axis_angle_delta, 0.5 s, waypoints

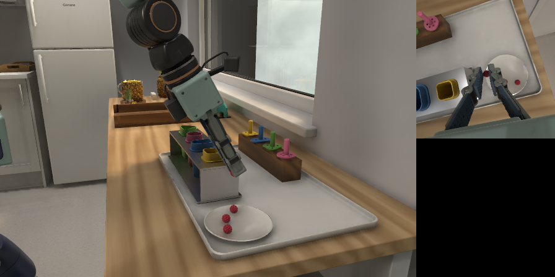R 436 -257 106, 45 -17 -88, -34 -94 1, 15. Camera 64 -686 323, 57 77 -29, 81 -59 -1

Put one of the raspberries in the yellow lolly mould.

position: 1.9 8.4 3.1; rotation: 0.06 0.09 0.99 5.4; gripper: 1.3
